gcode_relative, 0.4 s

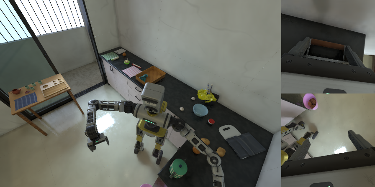R 413 -282 283, 11 13 -99, 74 -67 0, 110. L 443 716 18, 25 55 -80, 91 -42 0, 99. Base. Camera 592 134 1217, -64 -28 -72, -41 91 0

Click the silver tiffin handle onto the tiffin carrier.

T2 G91 G1 X-5.5 Y-5.8 Z19.6 A0.0 B0.0 C-2.1 S88.8
